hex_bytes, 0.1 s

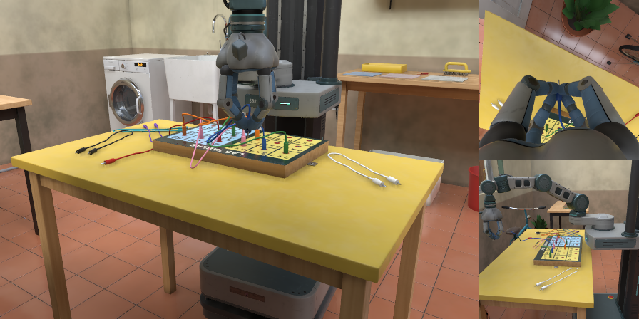R 15 168 746, 0 100 0, -59 0 80, 11, tips 0 -12 153, 9 0 152, 0 18 156, -17 0 156. Base. Camera 349, 0 31 95, 100 1 0

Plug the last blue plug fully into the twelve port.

800800800800800800FFF8008008008008008008008008008008008007E0800801
